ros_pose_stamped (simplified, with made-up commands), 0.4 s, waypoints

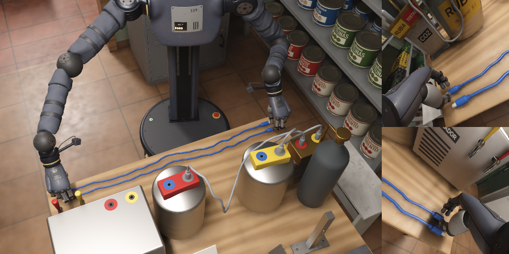R 679 -486 822, 1 -3 -100, 95 31 0, 15, tips 15 35 122, 23 66 124, 6 65 124, -10 40 65, -21 39 59. L 426 337 821, -1 2 -100, -95 -31 1, 16, tips 15 -34 123, 23 -64 124, 6 -65 124, -10 -40 65, -22 -39 59. Base. Camera 1423 -112 2165, -60 6 -80, 9 100 1
right_pose: {position: {x: 0.6794, y: -0.4856, z: 0.8217}, orientation: {x: 0.586, y: 0.811, z: -0.008, w: 0.011}}
right_gripper: {position: 0.0154}
right_thumb: {thumb_x: 0.0155, thumb_y: 0.0347, thumb_z: 0.1222}
right_index: {index_x: 0.0232, index_y: 0.0656, index_z: 0.1245}
right_middle: {middle_x: 0.0062, middle_y: 0.0645, middle_z: 0.1240}
right_ring: {ring_x: -0.0098, ring_y: 0.0403, ring_z: 0.0649}
right_little: {little_x: -0.0214, little_y: 0.0392, little_z: 0.0585}
left_pose: {position: {x: 0.4257, y: 0.3368, z: 0.8207}, orientation: {x: -0.808, y: 0.589, z: 0.011, w: 0.004}}
left_gripper: {position: 0.0156}
left_thumb: {thumb_x: 0.0154, thumb_y: -0.0339, thumb_z: 0.1229}
left_index: {index_x: 0.0234, index_y: -0.0642, index_z: 0.1245}
left_middle: {middle_x: 0.0059, middle_y: -0.0647, middle_z: 0.1239}
left_ring: {ring_x: -0.0101, ring_y: -0.0401, ring_z: 0.0653}
left_little: {little_x: -0.0216, little_y: -0.0393, little_z: 0.0587}
base: {forward: 0.0000, left: 0.0000, turn_left: 0.000}

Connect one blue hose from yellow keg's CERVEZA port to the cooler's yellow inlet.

right_pose: {position: {x: 0.6829, y: -0.4811, z: 0.7943}, orientation: {x: 0.580, y: 0.814, z: -0.008, w: 0.011}}
right_gripper: {position: 0.0251}
right_thumb: {thumb_x: 0.0146, thumb_y: 0.0266, thumb_z: 0.1241}
right_index: {index_x: 0.0236, index_y: 0.0670, index_z: 0.1253}
right_middle: {middle_x: 0.0062, middle_y: 0.0668, middle_z: 0.1248}
right_ring: {ring_x: -0.0099, ring_y: 0.0403, ring_z: 0.0659}
right_little: {little_x: -0.0210, little_y: 0.0393, little_z: 0.0588}
left_pose: {position: {x: 0.4305, y: 0.3334, z: 0.7940}, orientation: {x: -0.808, y: 0.589, z: 0.011, w: 0.011}}
left_gripper: {position: 0.0250}
left_thumb: {thumb_x: 0.0152, thumb_y: -0.0270, thumb_z: 0.1238}
left_index: {index_x: 0.0235, index_y: -0.0671, index_z: 0.1251}
left_middle: {middle_x: 0.0061, middle_y: -0.0660, middle_z: 0.1248}
left_ring: {ring_x: -0.0106, ring_y: -0.0402, ring_z: 0.0661}
left_little: {little_x: -0.0206, little_y: -0.0393, little_z: 0.0596}
